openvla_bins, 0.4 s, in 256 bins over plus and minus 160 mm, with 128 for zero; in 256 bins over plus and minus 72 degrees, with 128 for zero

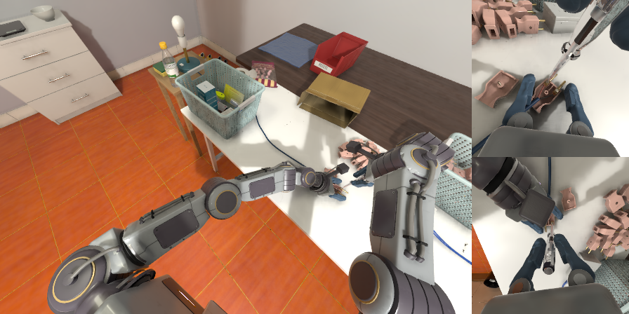R 368 66 471, 1 43 90, 47 -80 37, 12. L 366 115 560, 88 31 36, -10 86 -50, 47. Base. Camera 558, 0 -50 -87

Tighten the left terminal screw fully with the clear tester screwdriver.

128 129 126 126 104 79 0 128 128 127 128 128 128 166 128 128 128
